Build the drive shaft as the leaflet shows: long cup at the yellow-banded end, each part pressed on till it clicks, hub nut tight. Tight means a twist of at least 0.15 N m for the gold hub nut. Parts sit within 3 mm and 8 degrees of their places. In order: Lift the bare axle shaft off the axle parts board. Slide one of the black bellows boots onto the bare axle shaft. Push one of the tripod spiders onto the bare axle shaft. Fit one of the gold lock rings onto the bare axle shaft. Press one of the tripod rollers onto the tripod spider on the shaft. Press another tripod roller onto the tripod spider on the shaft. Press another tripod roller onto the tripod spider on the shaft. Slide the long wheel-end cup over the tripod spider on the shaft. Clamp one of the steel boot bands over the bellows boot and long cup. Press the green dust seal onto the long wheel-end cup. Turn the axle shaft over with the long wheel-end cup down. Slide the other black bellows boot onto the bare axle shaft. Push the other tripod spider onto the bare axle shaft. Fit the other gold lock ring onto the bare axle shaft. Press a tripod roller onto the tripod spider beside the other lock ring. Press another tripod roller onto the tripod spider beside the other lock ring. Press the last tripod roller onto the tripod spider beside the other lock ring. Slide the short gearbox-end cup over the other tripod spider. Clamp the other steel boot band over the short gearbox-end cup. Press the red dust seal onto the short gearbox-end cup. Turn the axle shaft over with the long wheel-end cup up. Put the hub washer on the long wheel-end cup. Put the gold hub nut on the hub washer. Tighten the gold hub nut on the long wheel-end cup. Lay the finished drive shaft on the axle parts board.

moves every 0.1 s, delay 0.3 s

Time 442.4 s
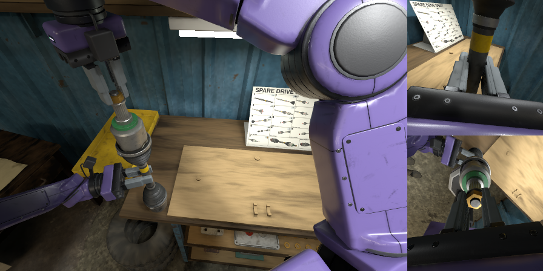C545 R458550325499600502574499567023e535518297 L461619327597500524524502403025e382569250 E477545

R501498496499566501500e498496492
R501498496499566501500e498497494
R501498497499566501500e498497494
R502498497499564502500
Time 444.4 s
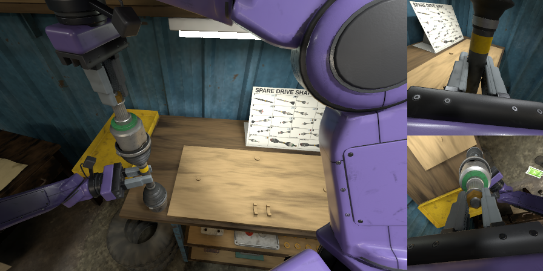C545 R458550325499600501470501404023e533514290 L461618328597500525525501403025e382569250 E477545

R501499497500504500500
R501499497500507500500
R501499497500508500500
R501499497500509500500
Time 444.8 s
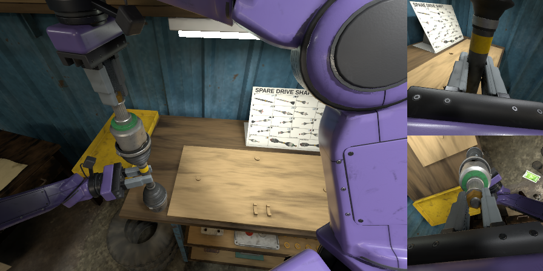C545 R458550325499600501473501404023e533514290 L461618327597500524524502403025e382569250 E477545

R502499497500508500500
R502499498500506500500
hold
hold
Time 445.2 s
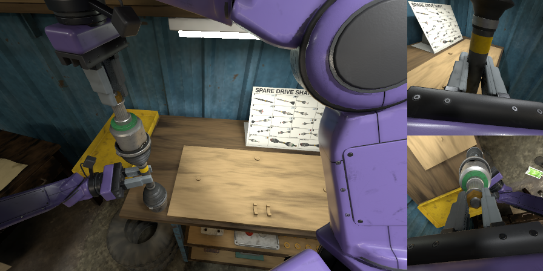C545 R458550325499600501466501406023e533514290 L461618327597500523523502403025e382570251 E477545

R501499497
hold
hold
hold
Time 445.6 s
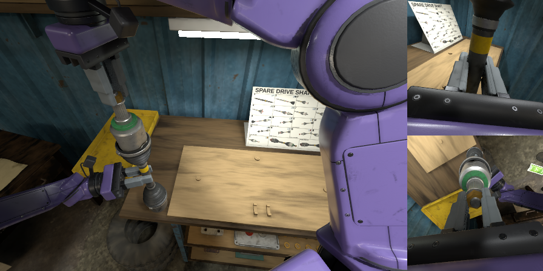C545 R458550325499600501462500408023e533514289 L461618327597500523523502403025e382569251 E477545

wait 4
R501500498
hold
hold
R502500498500503500500
R502500498500506500500
R502500498500508500500
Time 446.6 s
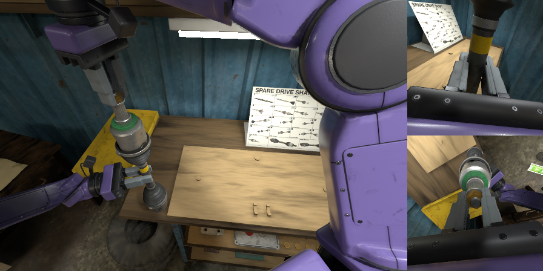C545 R458550325499600501462501408023e533514290 L461618328597500524524502403025e382569251 E477545

R501500498500509500500
R501500498500509500500
R501500498500509500500
R501500498500509500500
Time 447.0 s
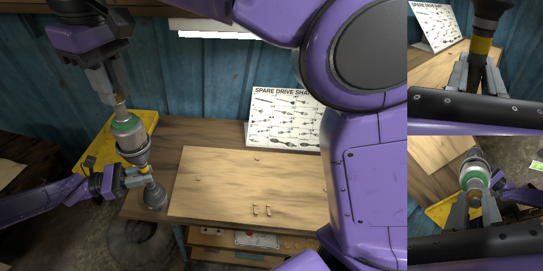C545 R458550325499600501456500410023e533514289 L461618328597500524524501403025e382569251 E477545

R501500498500508500500
R501500498500506500500
hold
hold
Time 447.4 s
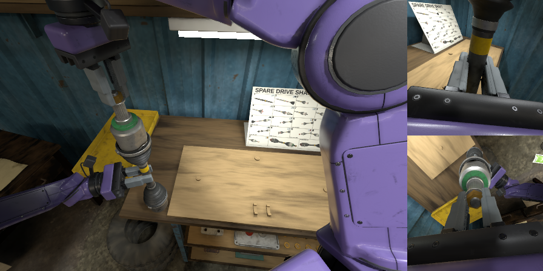C545 R458550325499600501449500414023e533514289 L461618328597500524524501403025e382569251 E477545

hold
hold
hold
hold
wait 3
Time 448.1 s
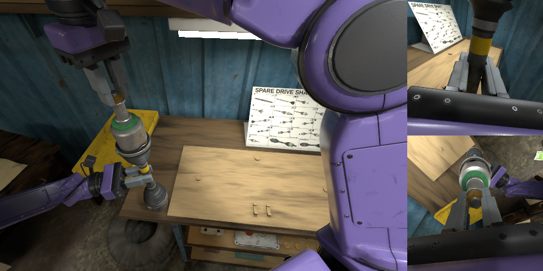C545 R458550325499600501445500416023e532514289 L461618328597500523523502403025e382569251 E477545

hold
R501500498500501500517
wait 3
R501496498
R501493498
